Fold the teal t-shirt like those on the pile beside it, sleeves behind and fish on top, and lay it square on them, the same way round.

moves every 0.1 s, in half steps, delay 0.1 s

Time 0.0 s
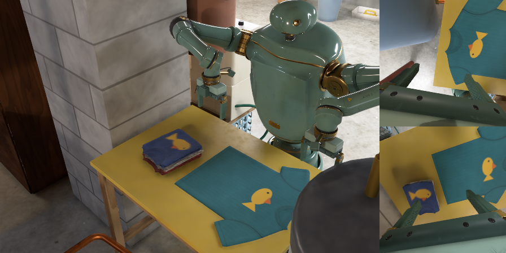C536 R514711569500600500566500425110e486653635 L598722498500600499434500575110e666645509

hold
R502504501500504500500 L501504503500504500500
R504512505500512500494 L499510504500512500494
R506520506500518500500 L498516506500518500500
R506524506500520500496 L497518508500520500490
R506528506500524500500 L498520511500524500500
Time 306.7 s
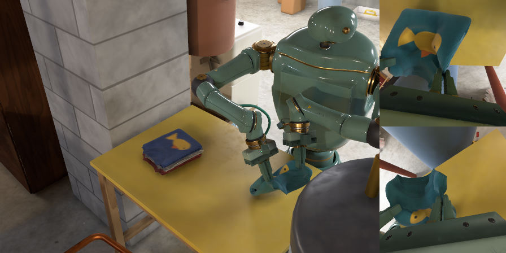C536 R561738506532589468413514453005e506691585 L590738521503590456593514535007e636681491

R478462533503508499500 L485462523500508500500
R478464533502508501500 L482462524502510501500e480476513
R480466535502510501500 L482464524502510501500e483482511
R478466533502510501500 L481466521502510501500
R476466532503512499500 L481468521502510501500
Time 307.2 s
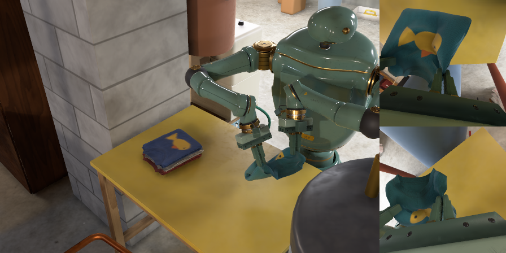C536 R554729515529590466409514461005e500685594 L585729527499590456595515527007e631674495

R475470531503512499500 L480470520503512499500
R473472530504512501500 L476472518503512499500
R471474529506512502500 L476474515503512502500
R471476526506512502500 L475476512505512503500
R473478523506510502500 L476478511506512502500
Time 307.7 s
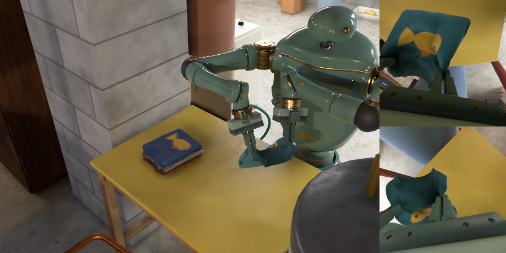C536 R547722522524591467405515472005e497681602 L579722531493591460597515517007e628672497

R474482521506510502500 L476482508506512502500
R475484520506510502500 L477484506506512502500e494518501
R481488514504508501500 L484488506503508502500e494516501
L493494503
R498498503
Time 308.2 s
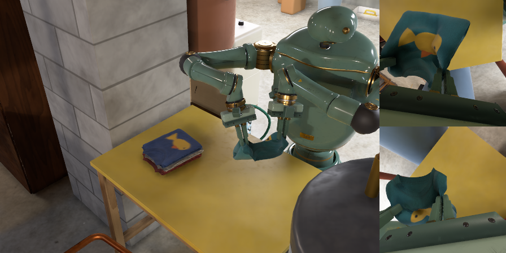C536 R541718526522593469403516479005e495678606 L574718533489593464598515510007e626674498

hold
R502498501500502500500
hold
hold
hold
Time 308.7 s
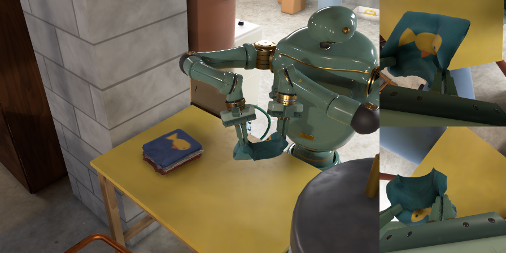C536 R541718526521593469403516480005e495678606 L574718532489593464598515510007e627674498

R500500500
hold
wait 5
B500500499
B500500494
B500501483
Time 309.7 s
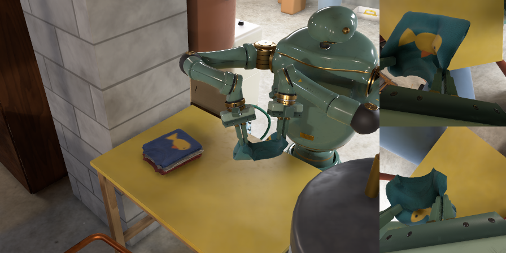C536 R541718527521593469403516481005e495678607 L574718533489593464598515509007e626674498

B499502470
B499503457
B499503446
B499503437
B499504430
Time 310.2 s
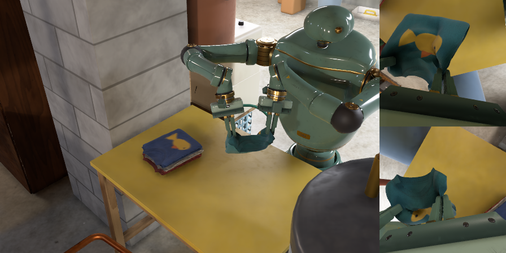C536 R528718543516593466401516497005e497678631 L562718544483593467599515493007e607674500

B499504425
B499504423
B499504423
B498504426
B498504432
